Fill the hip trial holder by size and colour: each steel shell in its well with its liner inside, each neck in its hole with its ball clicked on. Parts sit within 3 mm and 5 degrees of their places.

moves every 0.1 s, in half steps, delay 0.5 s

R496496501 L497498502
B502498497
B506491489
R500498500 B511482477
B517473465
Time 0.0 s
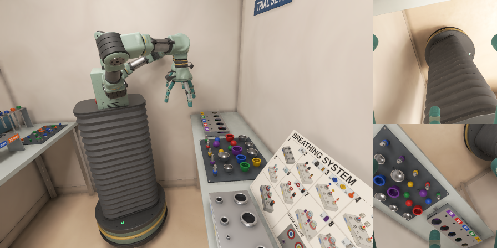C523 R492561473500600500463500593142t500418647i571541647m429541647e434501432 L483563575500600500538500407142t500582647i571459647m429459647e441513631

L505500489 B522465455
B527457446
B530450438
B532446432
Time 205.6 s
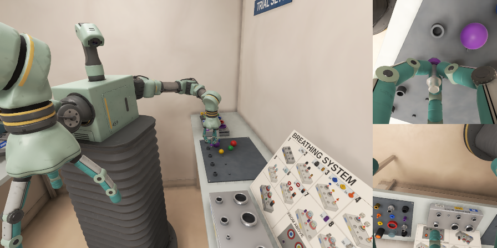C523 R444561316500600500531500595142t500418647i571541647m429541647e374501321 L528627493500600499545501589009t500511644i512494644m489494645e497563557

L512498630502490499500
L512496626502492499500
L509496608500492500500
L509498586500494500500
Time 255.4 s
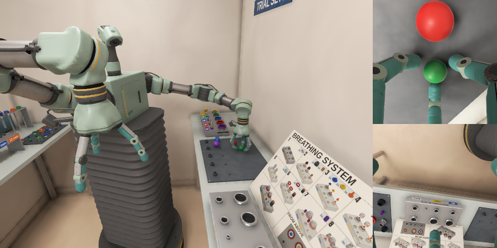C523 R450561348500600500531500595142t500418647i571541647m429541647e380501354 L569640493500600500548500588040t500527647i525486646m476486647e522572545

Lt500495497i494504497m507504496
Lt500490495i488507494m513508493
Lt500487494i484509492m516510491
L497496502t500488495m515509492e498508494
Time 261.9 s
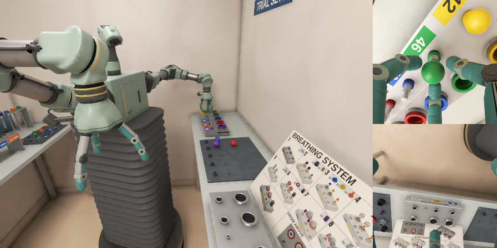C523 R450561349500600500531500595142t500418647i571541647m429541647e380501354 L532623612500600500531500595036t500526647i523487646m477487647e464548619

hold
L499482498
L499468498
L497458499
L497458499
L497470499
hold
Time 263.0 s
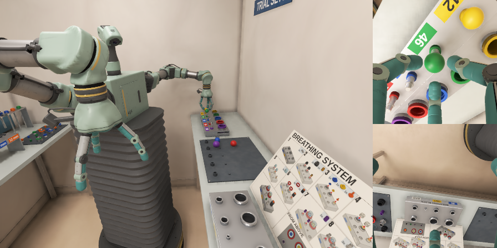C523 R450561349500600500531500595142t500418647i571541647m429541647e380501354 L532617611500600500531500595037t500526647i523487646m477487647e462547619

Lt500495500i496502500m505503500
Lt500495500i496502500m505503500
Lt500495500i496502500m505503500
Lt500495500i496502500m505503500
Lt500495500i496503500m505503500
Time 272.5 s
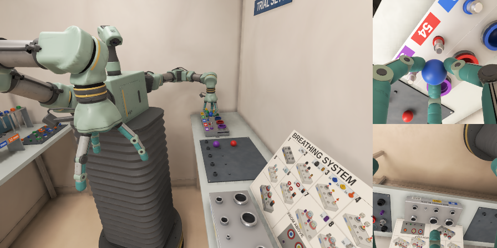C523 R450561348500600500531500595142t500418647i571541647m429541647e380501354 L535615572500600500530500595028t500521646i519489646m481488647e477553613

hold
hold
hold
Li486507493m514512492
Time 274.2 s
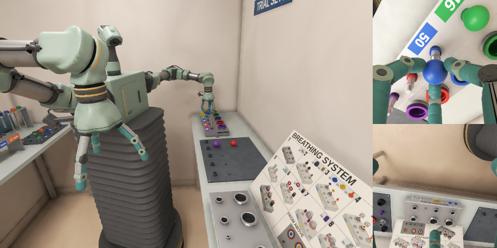C523 R450561349500600500531500595142t500418647i571541647m429541647e380501354 L533619592500600500531500595028t500521647i518489646m480488647e468550617

hold
Lt500491496i491506496m511509494
Lt500497499i497502499m504503498
Lt500501500i501500500m499500500
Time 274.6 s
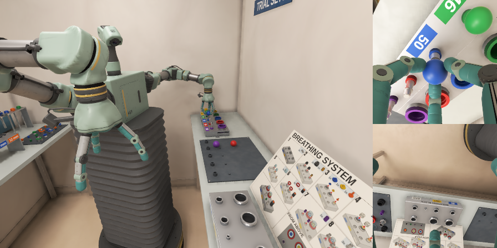C523 R450561349500600500531500595142t500418647i571541647m429541647e380501354 L532621592500600500531500595028t500521647i518489646m480488647e468550617

Lt500502500i502499500m498499500
Lt500503500i503498500m497498500
Lt500503500i503498500m497498500
Lt500503500
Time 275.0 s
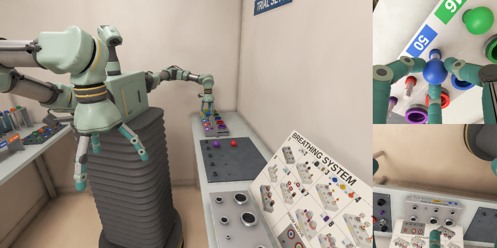C523 R450561348500600500531500595142t500418647i571541647m429541647e380501354 L532622592500600500531500595028t500522647i518489646m480489646e468550617

Li502499500
hold
L500498500t500501500i502499501
L502498499
Lm501500500
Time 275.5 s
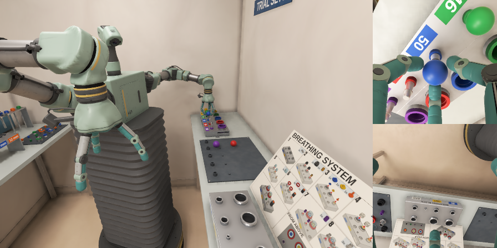C523 R450561349500600500531500595142t500418647i571541647m429541647e380501354 L532622592500600500531500595037t500526647i521487646m476486647e468550617

hold
hold
L497482499
L497468499
L498458501
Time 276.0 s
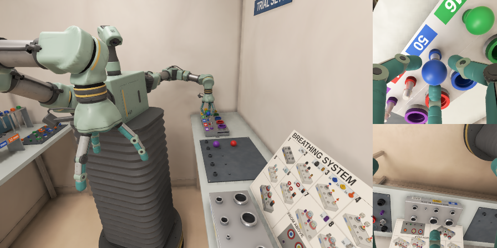C523 R450561349500600500531500595142t500418647i571541647m429541647e380501354 L533622592500600500531500595040t500528647i524486647m475486647e468550617

L498458501
L497470499
hold
hold
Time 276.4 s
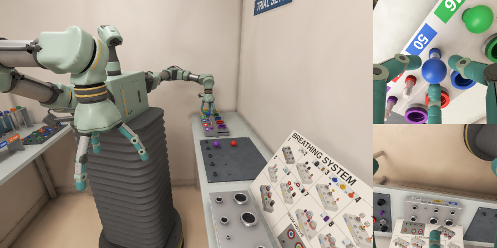C523 R450561349500600500531500595142t500418647i571541647m429541647e380501354 L533621592500600500531500595040t500528647i524486647m476486647e468550617

hold
Lt500495500i496503500m504502500
Lt500494500i495503500m504503500
Lt500494500i495503500m504503500
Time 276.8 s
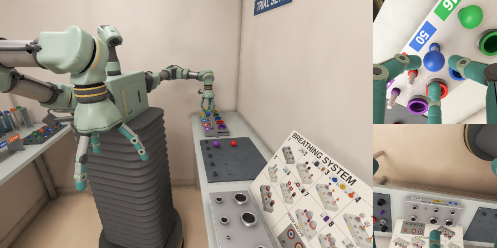C523 R450561349500600500531500595142t500418647i571541647m429541647e380501354 L533614592500600500531500595040t500528647i524486647m476486647e467549618

Lt500494500i495503500m505503500
Lt500494500i495503500m505503500
Lt500494500i495503500m505503500
Lt500494500i495503500m505503500
Lt500494500i495503500m505503500
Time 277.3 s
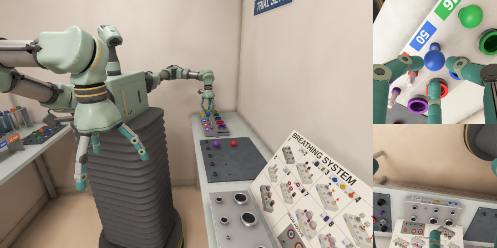C523 R450561349500600500531500595142t500418647i571541647m429541647e380501354 L533614592500600500531500595032t500523647i520488647m479488647e467549618

Lt500494500i495503500m505503500
Lt500494500i494503500m505503500
Lt500494499i494503499m505503499
Lt500495499i494503499m505503499
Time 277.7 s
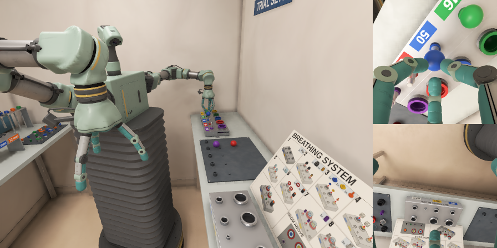C523 R450561349500600500531500595142t500418647i571541647m429541647e380501354 L533614592500600500531500595018t500516647i515491647m484491647e467549618

L498498501i495503500m505503500
L498504501t500497500i496503499
L498510501t500496498i494504496m505503497
L497518499t500494497i493505495m506503496
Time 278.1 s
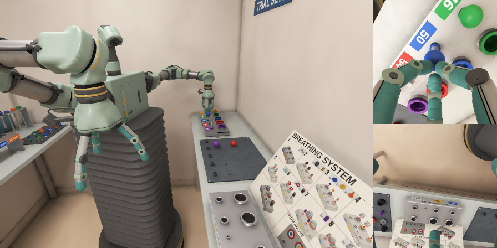C523 R450561349500600500531500595142t500418647i571541647m429541647e380501354 L533614592500600500531500595005t500508647i509495647m490494647e467549618

L497524499t500494497i493504496m506503496
L497532499
L498536501
L499534503t500482490i478513485m521512485
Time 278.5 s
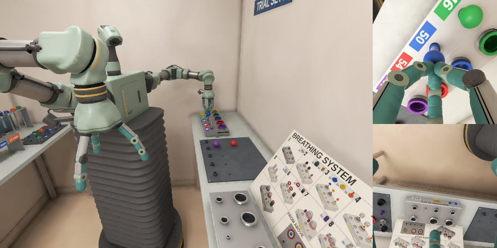C523 R450561349500600500531500595142t500418647i571541647m429541647e380501354 L533615592500600500531500595000t500507648i507496648m493496648e467549618

L499528503t500470479i465520468m534519469
Lt500464471i459524455m540522456
Lm539522457
Lm538522458
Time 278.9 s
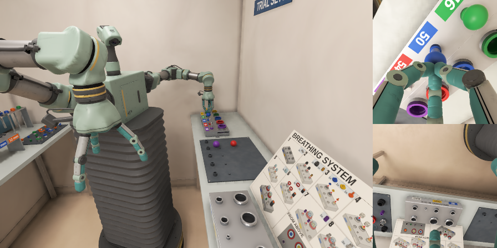C523 R450561348500600500531500595142t500418647i571541647m429541647e380501354 L533618592500600500530500595000t500507647i506496647m493496647e468549618

hold
hold
hold
hold
hold
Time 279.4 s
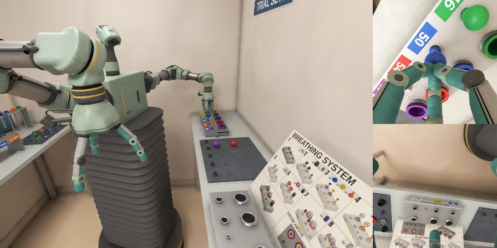C523 R450561348500600500531500595142t500418647i571541647m429541647e380501354 L533618592501600500530500595000t500505646i505497646m495497646e468550617

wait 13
Li461524456
hold
hold
hold
hold
hold
hold
hold
hold
hold
hold
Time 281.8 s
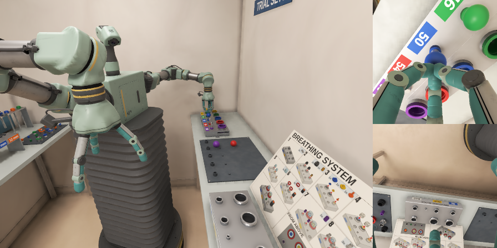C523 R450561348500600500531500595142t500418647i571541647m429541647e380501354 L533618592501600500530500595000t500505646i504496646m495497646e468550617

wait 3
L498510501i461524457m538522459
L500494500t500477482i471518471m529517472
L504484488499502503500t500503496i497503493m504502493
L508478473500504500500t500520500i520490500m481489501
L516480438500506500500t500525501i523487501m478486502
L524486408500508500500t500522502
L532494388500510500500t500511501e576520462
L537496385500510500500
L537498385500510500500
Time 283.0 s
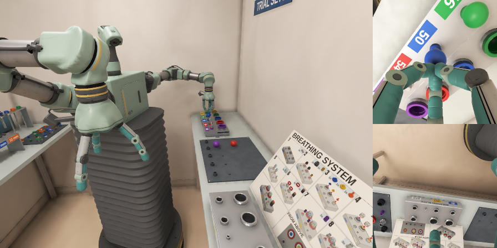C523 R451561349500600500531500595142t500418647i571541647m429541647e380501354 L534617591499600500531500595000t500508645i506497644m493497644e468550617

L535498386500510500500
L534498384499510498500
L534496384499508498500
L535498386499508498500
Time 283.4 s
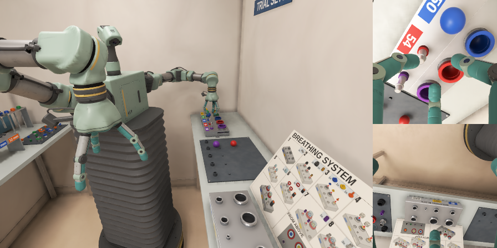C523 R450561348500600500531500595142t500418647i571541647m429541647e380501354 L538615574499600500536500593048t500532647i527484646m473484647e477553613

L535498386500510500500
L535498386500510500500
L535498386500510500500
L535500386499508498500
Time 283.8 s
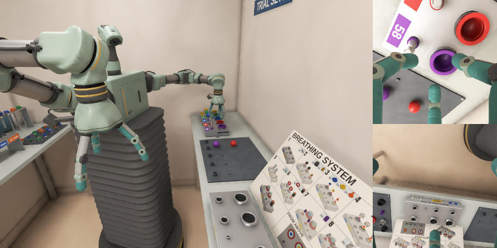C523 R450561348500600500531500595142t500418647i571541647m429541647e380501354 L546615553500600500542500591049t500533647i528484646m472484647e492556603

L535506388499510498500
L532522395499508498500
L528536410500508500500
L518546439500506500500
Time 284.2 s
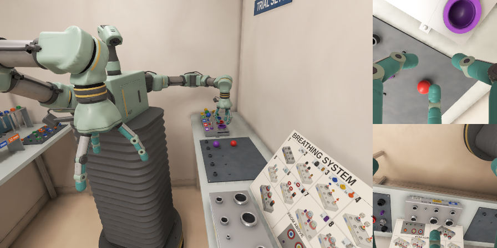C523 R450561348500600500531500595142t500418647i571541647m429541647e380501354 L552615532499600500547500588049t500533647i528484646m472484647e506559588

L511544466499506498500
L502530489
L499512498499502498500
hold
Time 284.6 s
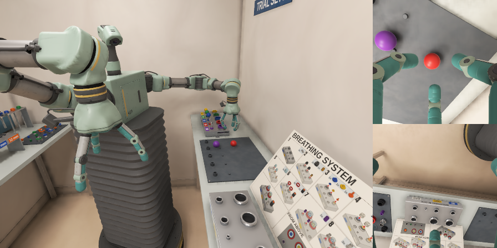C523 R450561348500600500531500595142t500418647i571541647m429541647e380501354 L559618512500600500552500586049t500533647i528484646m472484647e516561571

L498498501
hold
hold
hold
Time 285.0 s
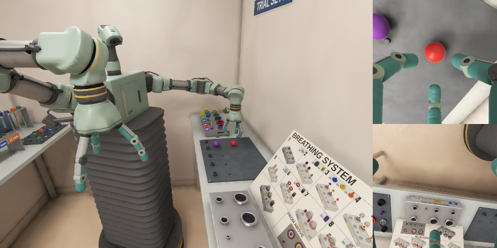C523 R450561348500600500531500595142t500418647i571541647m429541647e380501354 L561625506500600500554500584049t500533647i528484646m472484647e519565562

L499498503
L499498506
hold
hold
L498498501
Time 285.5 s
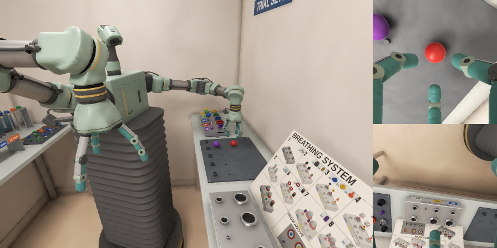C523 R450561348500600500531500595142t500418647i571541647m429541647e380501354 L561625505500600500554500584049t500533647i528484646m472484647e519566562

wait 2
L498518501
L498538501
L497556502
L497556502
L498548501
L498536501
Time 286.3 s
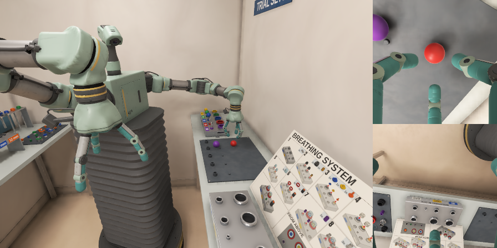C523 R450561348500600500531500595142t500418647i571541647m429541647e380501354 L561625506500600500554500584049t500533647i528484646m472484647e519566562

L498520501
hold
hold
hold
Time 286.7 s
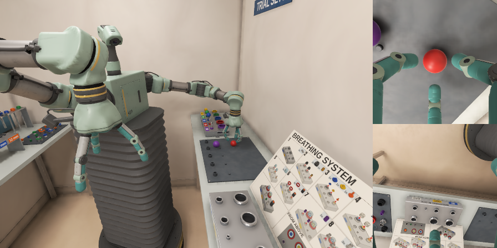C523 R450561348500600500531500595142t500418647i571541647m429541647e380501354 L561634506500600500554500584049t500533647i528484646m472484647e518570562

Lt500495500i496502500m505503500
hold
Lt500495500i496502500m505503500
Lt500495500i496503500m505503500
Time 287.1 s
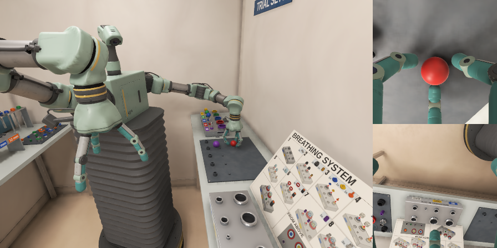C523 R450561348500600500531500595142t500418647i571541647m429541647e380501354 L561639506500600500554500584049t500533647i528484646m472484647e517573561

Lt500495500i496503500m505503500
Lt500495500i496503500m505503500
Lt500498500i499501500m502502499
Lt500494497i493504497m508505496
Lt500490495i487507494m513508493
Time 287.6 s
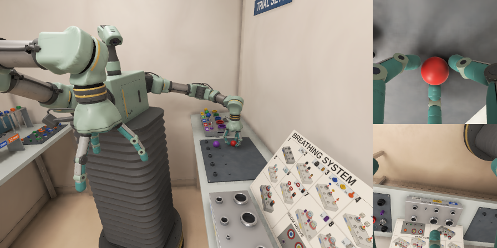C523 R450561348500600500531500595142t500418647i571541647m429541647e380501354 L561639506500600500554500584040t500528647i524486646m476486647e517573561

Lt500487494i484509492m516509492
L499488503t500488495
L499472503500498500500
L496448505500496500500i485508493
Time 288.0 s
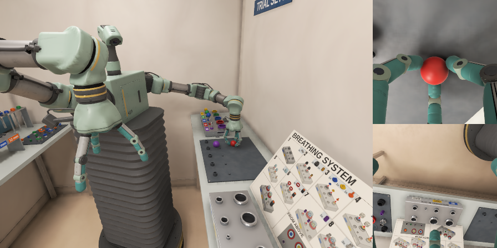C523 R450561348500600500531500595142t500418647i571541647m429541647e380501354 L561639506500600500554500584034t500525647i522487647m479488648e517573561

L494428509500494500500
L488412528500492500500
L478406552500490500500
L467418579500488500500
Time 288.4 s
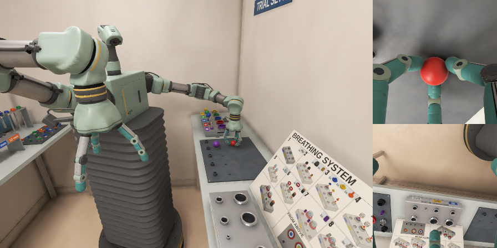C523 R450561348500600500531500595142t500418647i571541647m429541647e380501354 L561639506500600500554500584031t500523646i521488646m480488646e517573561

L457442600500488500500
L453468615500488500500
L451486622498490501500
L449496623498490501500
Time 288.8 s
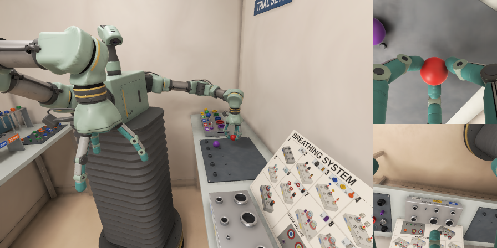C523 R450561348500600500531500595142t500418647i571541647m429541647e380501354 L560628507500600500552500586031t500523646i521488646m480488646e518567564

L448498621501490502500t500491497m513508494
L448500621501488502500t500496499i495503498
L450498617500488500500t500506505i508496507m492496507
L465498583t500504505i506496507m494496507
